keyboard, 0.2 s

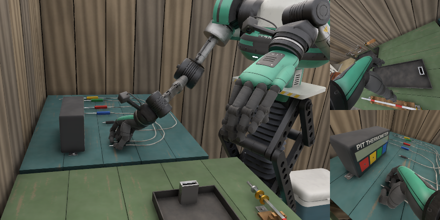R -141 419 821, -42 88 -22, -46 0 89, 12, tips 17 28 106, 17 66 108, 7 43 74, -10 40 66, -21 39 60. L 164 182 481, 0 100 0, 76 0 65, 96, tips 15 12 123, 21 -106 124, 4 -106 125, -13 -107 122, -28 -104 102. Base. Camera 422, 2 33 94, 100 -7 0

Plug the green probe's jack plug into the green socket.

R> f4 s1 x1 thumb 0 2 0 index -1 -2 0
